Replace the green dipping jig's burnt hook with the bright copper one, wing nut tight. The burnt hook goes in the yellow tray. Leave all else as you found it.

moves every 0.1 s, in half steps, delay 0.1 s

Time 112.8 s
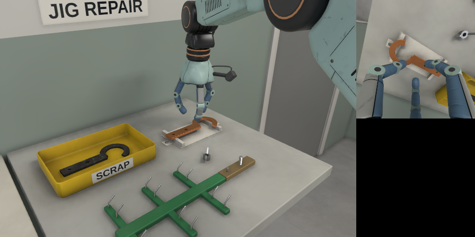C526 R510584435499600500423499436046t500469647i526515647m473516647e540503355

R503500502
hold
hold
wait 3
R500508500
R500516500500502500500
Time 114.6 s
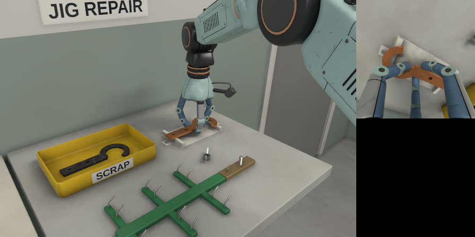C526 R510595435500600500422500438031t500477647i520512647m479512647e540507357

Rt500503499i496498498m504498498
Rt500506497i490495496m509495496
Rt500509495i485492493m513492493
hold
Rt500507497i487494494m513494494
hold
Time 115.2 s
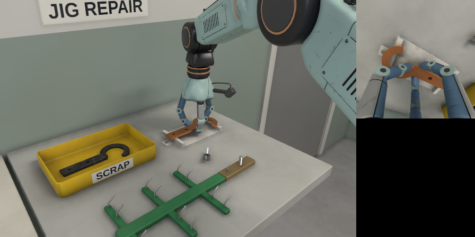C526 R510595435500600500422500438024t500482645i518510646m481509646e540507357

hold
Rm513495494
hold
R501496498
hold
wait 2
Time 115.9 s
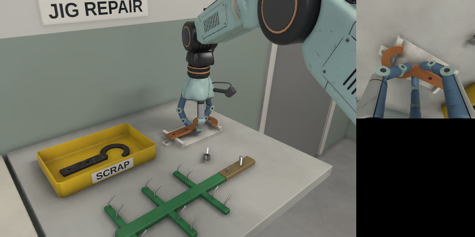C526 R510595435500600500422500438024t500482645i519510646m481509646e540507357

R500496500
R500492500
R500486500
R500478500
R500466500
R503456495t500506498m513496494
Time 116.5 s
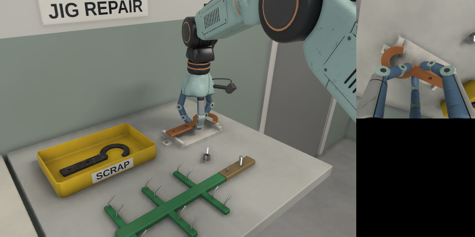C526 R510590435500600500422500438024t500482645i519510646m481509646e540506356

R521454475
R541458450
R555474433500498500500
R558490427
R561498427
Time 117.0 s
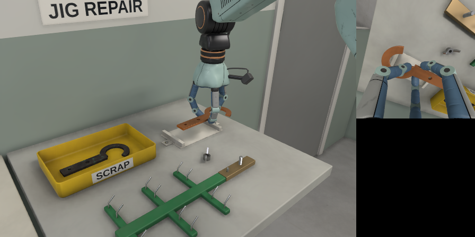C526 R521582422500600501422500437024t500482645i519509646m482510646e546488345

R562498425
R560498424498498499500
R558500427i486495494m513496494
R550506437
R541510450
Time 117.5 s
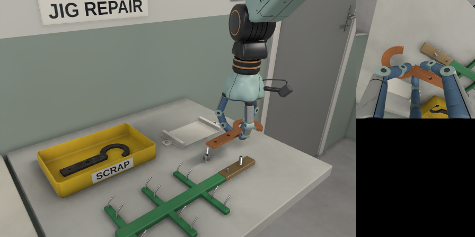C526 R536583402500600501423500437024t500482645i519510646m482510646e553474330

R530510464
R516506480
R508502491
hold
hold
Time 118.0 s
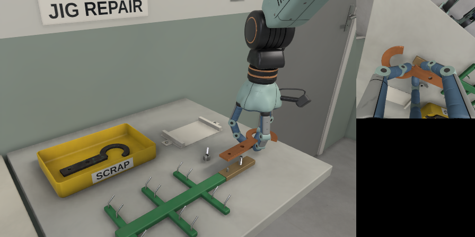C526 R541585397500600500423500437024t500482645i519510646m482510646e555472327

hold
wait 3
R500504500t500505498i485496493
R502508501
R502512501
R500514500m514496494
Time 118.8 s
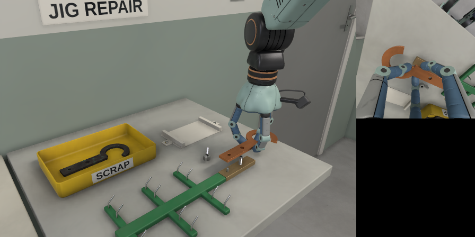C526 R541587397500600500423500437024t500482645i518510646m482510646e555473328

R500514500
R500510500
R500508500
R500506500
R500506500
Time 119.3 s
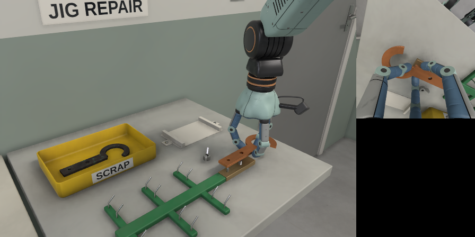C526 R541590397500600500423500437024t500482645i518510646m482510646e554474330

R500508500
R500506500
R500504500
hold
hold
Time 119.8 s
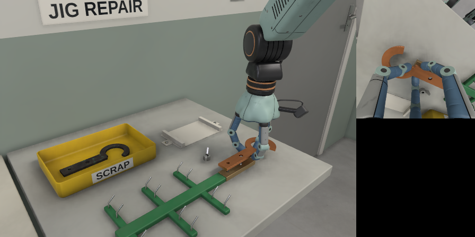C526 R541591397500600500423500437024t500482645i518510646m482510646e554474330

Rm515496494
Rt500504498i486495493
hold
R500502500
R500504500
R500508500m515496493
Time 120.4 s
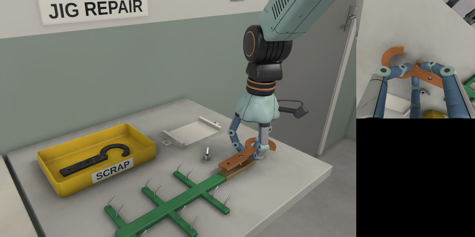C526 R541592397500600500423500437024t500482645i518510646m482510646e554475331

R500512500
R500514500
R500512500
R500508500
R500506500t500503499i489496495m511497495
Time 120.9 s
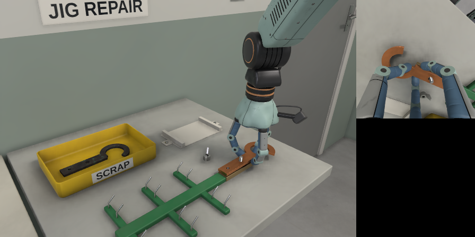C526 R541595397500600500423500437024t500482645i518510646m482510646e553476332

R500504500t500501500i496499499m504499499
Rt500499500i501501500m499501500
Rt500497500i502502500m497502500
Rt500495500i504503500m495503500
Rt500490500i507505500m492505500
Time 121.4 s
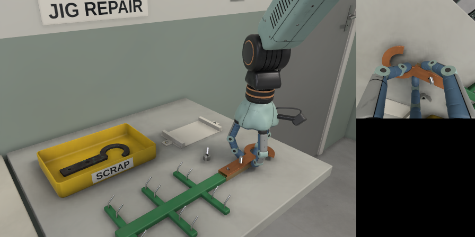C526 R541596397500600500423500437029t500480645i521511646m480511646e553476333

Rt500491501i507505501m494504501
Ri504503501
Rt500497501
hold
hold
R500494500
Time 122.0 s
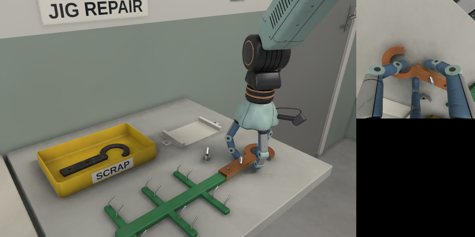C526 R541596397500600500423500437046t500470646i527516647m473515647e553476333

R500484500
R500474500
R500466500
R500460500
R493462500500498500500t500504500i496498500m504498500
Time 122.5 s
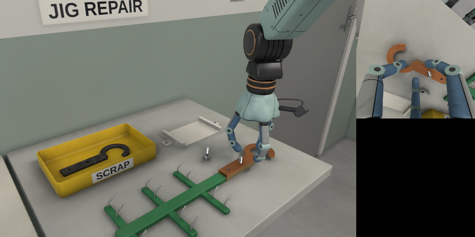C526 R541588397500600500423500437046t500470646i527516647m473515647e554473329

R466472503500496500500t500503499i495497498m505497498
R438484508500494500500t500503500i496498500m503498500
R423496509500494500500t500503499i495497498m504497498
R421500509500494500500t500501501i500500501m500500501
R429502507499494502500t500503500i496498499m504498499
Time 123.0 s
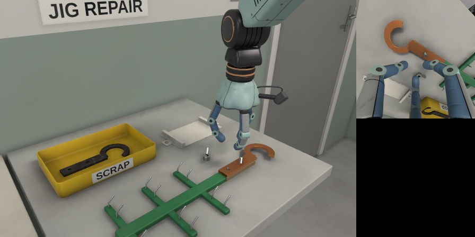C526 R523584399500600500426500432035t500474646i522513646m478513646e549475330

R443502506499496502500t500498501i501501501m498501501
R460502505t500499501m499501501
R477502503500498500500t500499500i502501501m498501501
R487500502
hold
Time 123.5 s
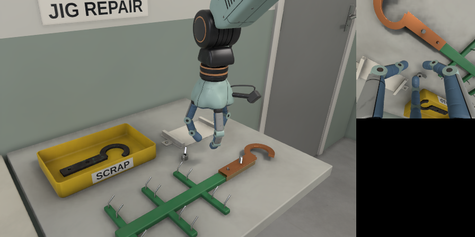C526 R515585400500600500428500431036t500474646i522513647m477513647e546478332

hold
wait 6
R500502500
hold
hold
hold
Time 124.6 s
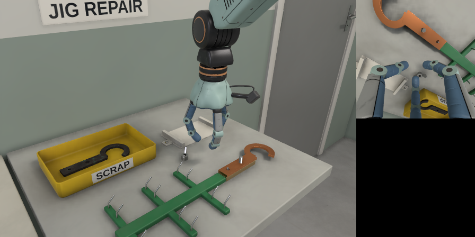C526 R515585400500600500428500431036t500474646i522513647m477513647e546478332

R488502500500496500500
R472506500500494500500
R451512501500492500500
R442514501500490500500
R453510501500490500500
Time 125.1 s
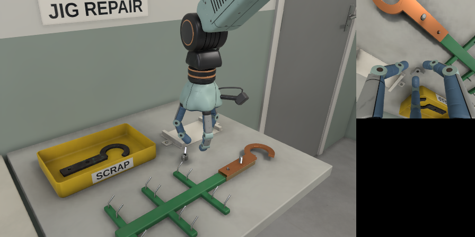C526 R506587401500600499432500427036t500474646i522513647m477513647e541481334

R469506501
hold
R496500500502498501500
hold
R500500500
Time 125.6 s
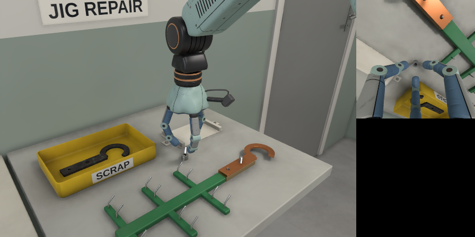C526 R502588401500600500434500425036t500474646i522513647m477513647e540482335

hold
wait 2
R500506500
R499512502500498500500
R499522502500496500500
R498530499500496500500
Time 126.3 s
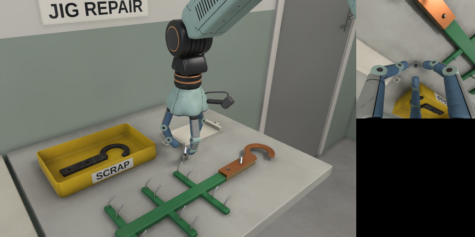C526 R502591401500600500436500423036t500474646i522513647m477513647e539483336

R498530499
R500526500t500505500i495497500m505497500
R500518500t500502500i498499499m502499499
R500512500t500504499i494496498m506496498
Rt500504500i496497500m504497500
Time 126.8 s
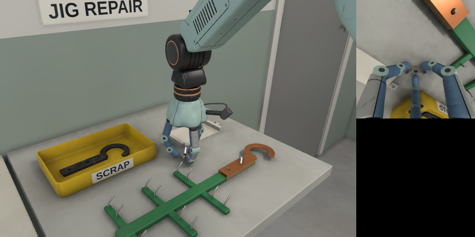C526 R502597401500600500436500423028t500477646i519511646m481511646e538486338

Ri497498501m503498501
Rt500503501i498499501m502499501
Rt500504500i496498500m504498500
Rt500501500i498499500m502499500
Rt500504498i494497497m506497497
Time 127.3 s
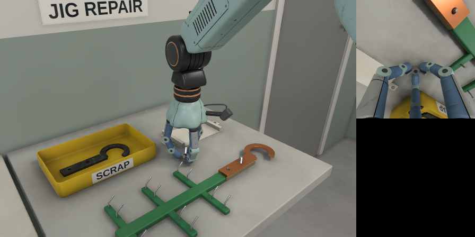C526 R502597401500600500436500423019t500482646i515508647m485508647e538486338

Rt500507497i491495495m510495495
Rt500508496i489494494m511494494
hold
Rt500506498i491496496
Rt500505498m510494495
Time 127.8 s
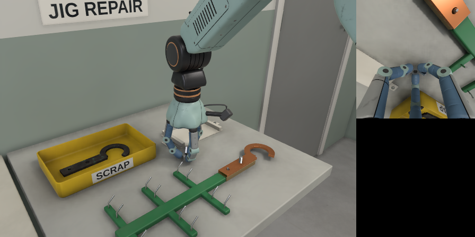C526 R502597401500600500436500423013t500485645i512506645m486507646e538486338

hold
R500496500
R500492500
R500484500
R500476500
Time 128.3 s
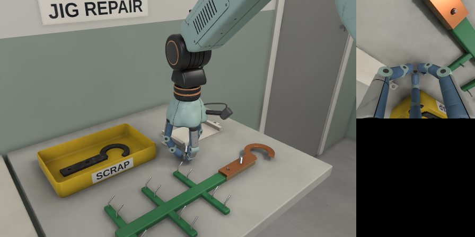C526 R502595401500600500436500423013t500485645i512506645m486507646e538485338

R500470500
R503466499500498500500
R514458496500490500500
R527452493500482500500
R546464485498468499500
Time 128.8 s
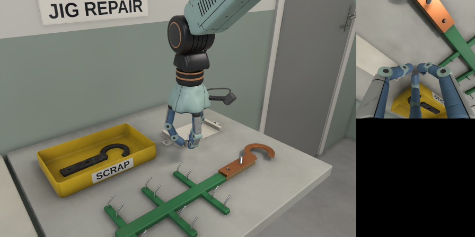C526 R505585400500600500442500419013t500485645i512506645m486507646e542480333

R558482483498458499500
R567494481500452500500
R568500479500452500500i491498496m511495495
R568502479500452500500
R568502479500452500500
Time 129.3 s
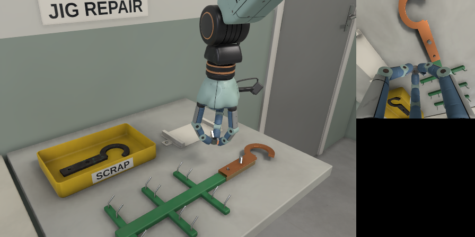C526 R524583394499600500485500401013t500485645i512507645m486507646e549473326

R559500481501458498500
R548500484499466497500
R531500490498476499500
R519500495500486500500
hold
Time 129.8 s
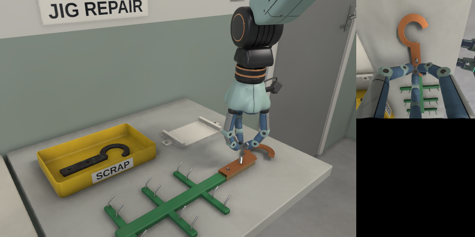C526 R533583391500600500509500400013t500485645i512507645m486507646e554470322

R503500499
hold
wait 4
R500502500
R500508500
R500512500500498500500
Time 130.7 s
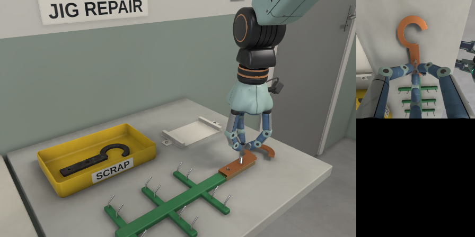C526 R534583391500600500509500400013t500485645i512507645m486507646e554470323

R499512502
R499510502
R499510502
R500510500
R500510500
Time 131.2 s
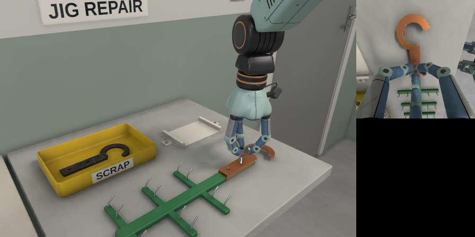C526 R534587391500600500510500400013t500485645i512507645m486507646e553471324

R500508500
R500508500
R500508500
R500510500
R500508500
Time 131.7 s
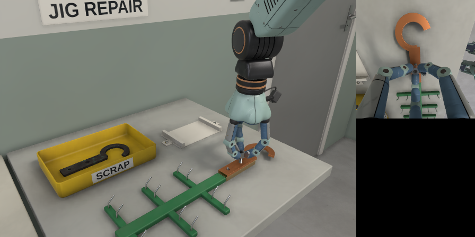C526 R534589391500600500510500400013t500485645i512507645m486507646e553472326

R500508500
R500508500
R500508500
R500508500i492498497m512495494
hold
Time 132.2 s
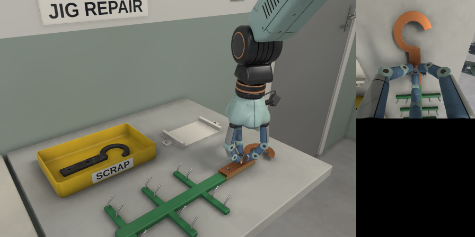C526 R534591391500600500510500400013t500486645i512507645m486508646e552473327

R500502500
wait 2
R500502500500516500500
R500502500500538500500
R500500500500568500500
R500500500500592500500
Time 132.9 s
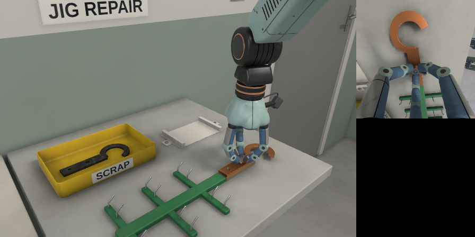C526 R534591391500600500490500401013t500486645i513506645m487508646e552473327

R500502500500604500500i490499496m511493494
R502502501500608500500
R502500501500606500500
R500500500499606502500t500504499
R499502502499606502500
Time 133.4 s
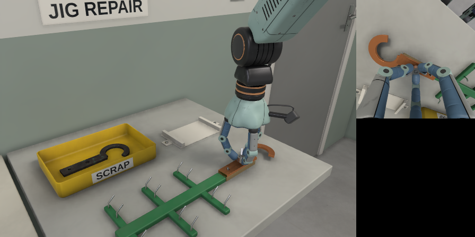C526 R534591391500600500408500462013t500486645i513507646m487508646e552473327

R501500503500606500500m512493493
R501500503500606500500
R499502502500608500500i489499495
R501500503500608500500t500503498m511492494
R501500503499606502500
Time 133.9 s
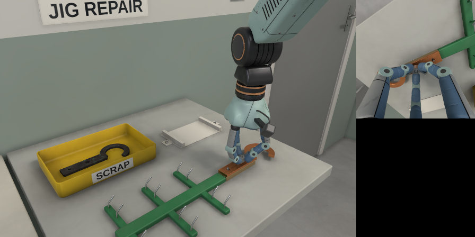C526 R534591391500600500418500558013t500486645i514506646m488508645e552473327

R501500503499606502500
R502500501500606500500
R502500501500608500500
R502500501500608500500i488501495
R502500501500608500500
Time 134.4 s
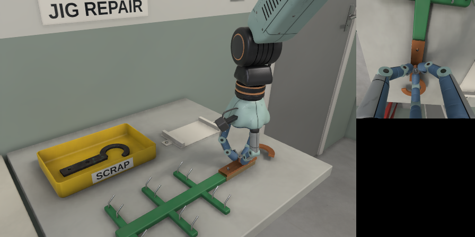C526 R533591391500600500494500600013t500485645i514506645m488507645e552473327

R502500501500608500500
R502500501500608500500
R502500501500608500500
R500500500500608500500m510494494
R500500500500608500500
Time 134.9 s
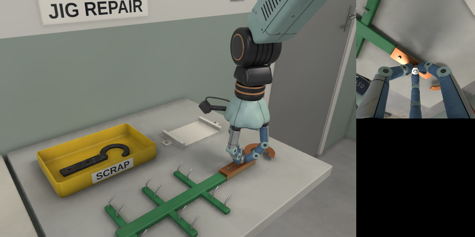C526 R534591391500600500587500549013t500485645i513506645m487507646e552473327

R502500501500606500500
R503500499500606500500
R501500498500608500500
R500500500500608500500
R500500500500606500500
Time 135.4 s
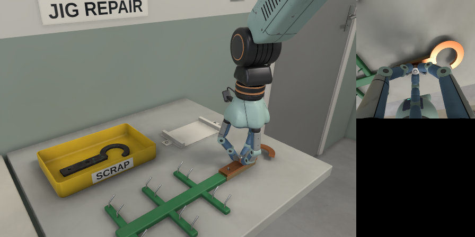C526 R534592391500600500593500463013t500485645i513506645m487507645e552473327

R500498500500604500500
R500498500500580500500
R500500500500550500500t500503499i492499497m508495496
R500498500500524500500t500501500i497500499m503498499
R500496500t500499500i501500500m499500500
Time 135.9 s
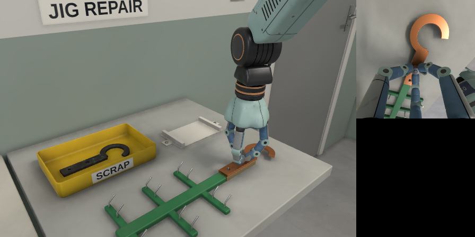C526 R534592391500600500546500411014t500485645i513506645m487507646e552473327

R500492500t500497500i503502500m497501500
R500486500t500495500i504503500m496502500
R501478498t500492500i507506500m493504500
R501476498500498500500t500493501i506505501
R500474500500484500500
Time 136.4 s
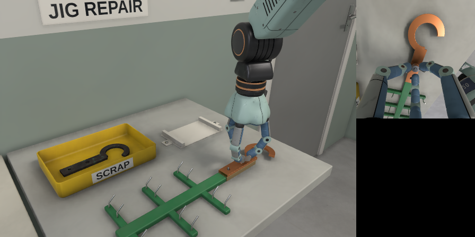C526 R534588391500600500545500411027t500479646i518510646m481510646e553471325

R499478502500466500500
R499486502500436500500
R500496500500412500500
R500500500500400500500
R500500500500398500500
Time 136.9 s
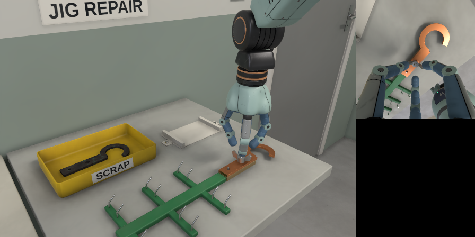C526 R534584391500600500589500455033t500476646i521512646m478512646e553471323

R500500500500396500500
R500500500500398500500
R500500500500398500500
R500500500502398501500
R500500500502398501500
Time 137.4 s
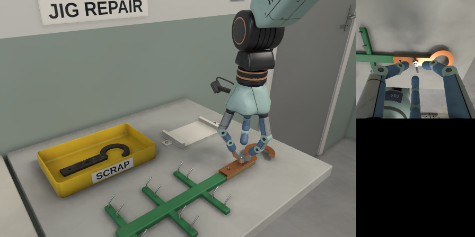C526 R534584391500600500592500540033t500476646i521512646m478512646e553470323

R500500500500398500500
R500500500500398500500
R500500500500398500500
R500500500501396498500
R500500500501398498500
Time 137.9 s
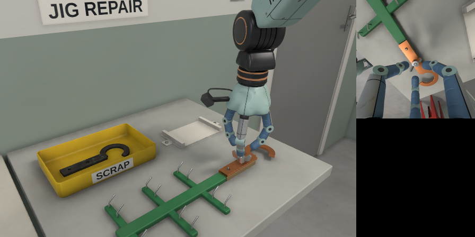C526 R534584391500600500511500599033t500476646i521512646m478512646e553470323

R500500500500396500500
R500500500500398500500
R500500500500396500500
R500500500500398500500
R500500500500398500500
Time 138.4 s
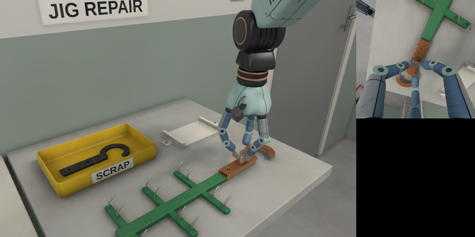C526 R534584391500600500424500565033t500476646i521512646m478512646e553470323

R500500500501398498500
R500500500501396498500
R500500500500398500500
R500500500500400500500
R500500500500396500500
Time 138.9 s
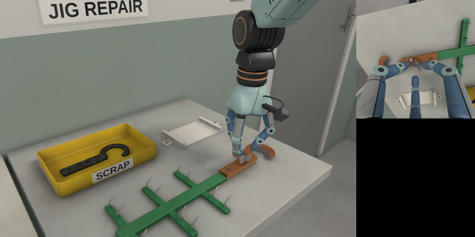C526 R534584391500600500401500484033t500476646i521512646m478512646e553470323

R500500500500396500500
R500500500500402500500
R500500500501424498500
R500500500501450498500
R500500500500476500500
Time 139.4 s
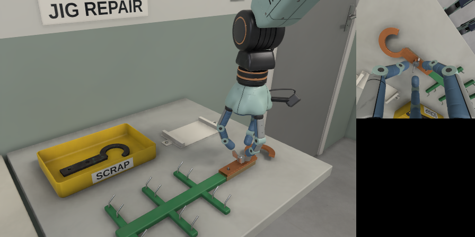C526 R534584391500600500448500415033t500476646i521512646m478512646e553471323

hold
hold
R500504500
R499510497
R499518497
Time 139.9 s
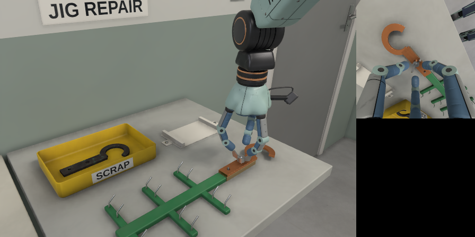C526 R534585391500600500451500413033t500476646i521512646m478512646e553471324

R500524500
R499524502
R500520500t500504500i496498500m505498500
R500514500m509496500
R500510500t500504500i496498500m506497500
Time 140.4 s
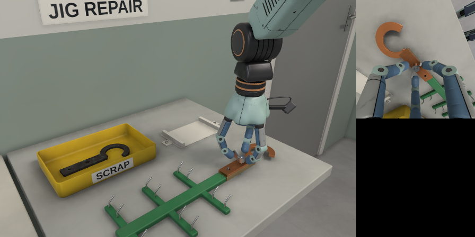C526 R534590391500600500451500413030t500477646i520512646m480511646e552473327

Rt500504500i496498500m504498500
Rt500504500i496498500m503498500
Rt500504500i496498500m499500500
Rt500501499i497498498m503498498
R500500500500504500500t500503498i494496496m507496496
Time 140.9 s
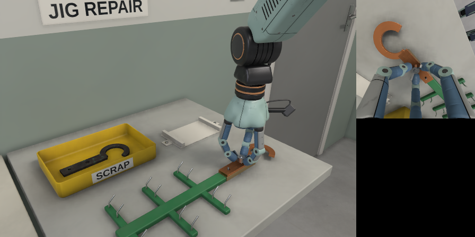C526 R534591391500600500451500413019t500483646i515509647m485509647e552473327

R500500500500516500500t500506496i491494494m511494494
R502500501500534500500t500506497
R502500501500564500500t500506498i493496497m508494496
R502498501500590500500m507493496
R502498501500600500500m506491496
